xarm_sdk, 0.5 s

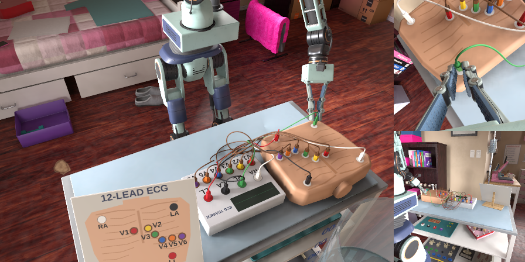R 573 215 122, 55 -27 -79, -42 -91 2, 13. Base. Camera 1157 -542 860, -65 31 -69, 43 90 0
arm.set_servo_cartesian([573.4, 215.0, 121.5, 178.3, -38.0, -23.7])
arm.set_gripper_position(81)
base.move(0.0, 0.0, 0.0)

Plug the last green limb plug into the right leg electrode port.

arm.set_servo_cartesian([571.7, 216.1, 99.0, 178.3, -37.6, -23.7])
arm.set_gripper_position(2)
base.move(-0.1, 0.0, 0.0)
